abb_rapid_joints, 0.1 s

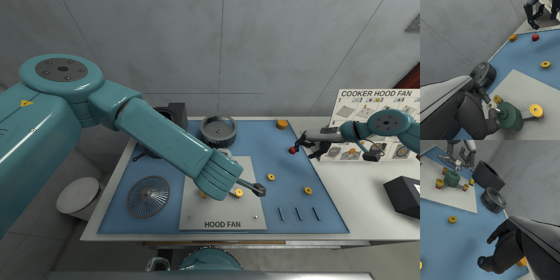R joints 52 76 -51 102 100 -54 -36, 471 -358 903, 0 0 -100, 63 78 0, 19, tips 15 23 124, 16 71 125, 6 43 74. L joints 105 3 -109 122 52 -88 120, 377 -39 916, 0 0 -100, -100 10 0, 6, tips 18 -32 106, 18 -61 108, 6 -44 63. Torso joints 281. Base. Head 0 49. Camera 157 0 1333, 66 0 -75, 0 -100 0
T_ROB_R: MoveAbsJ [51.9,76.1,-50.6,101.8,99.7,-54.5,-36.0], vmax, fine, tool0;
T_ROB_R: g_MoveTo 19.4;
T_ROB_R: Set_thumb [14.9,22.6,124.0];
T_ROB_R: Set_index [15.5,70.8,125.2];
T_ROB_R: Set_middle [6.4,43.2,74.1];
T_ROB_L: MoveAbsJ [105.3,3.1,-109.1,122.2,52.1,-87.5,119.5], vmax, fine, tool0;
T_ROB_L: g_MoveTo 5.8;
T_ROB_L: Set_thumb [18.0,-31.8,106.3];
T_ROB_L: Set_index [17.9,-60.9,108.0];
T_ROB_L: Set_middle [6.4,-44.3,63.1];
Set_torso [280.9];
Set_base [0.0,0.0,0.0];
Set_head [0.0,48.7];

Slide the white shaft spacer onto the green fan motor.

T_ROB_R: g_MoveTo 19.3;
T_ROB_R: Set_thumb [14.2,22.1,124.0];
T_ROB_R: Set_index [15.9,71.5,125.3];
T_ROB_R: Set_middle [6.4,43.2,74.2];
T_ROB_L: MoveAbsJ [104.9,3.2,-109.5,122.1,51.5,-87.4,119.7], vmax, fine, tool0;
T_ROB_L: g_MoveTo 0.0;
T_ROB_L: Set_thumb [17.8,-35.6,104.0];
T_ROB_L: Set_index [19.1,-54.2,104.8];
Set_base [0.0,0.1,0.0];
Set_head [-0.2,48.8];
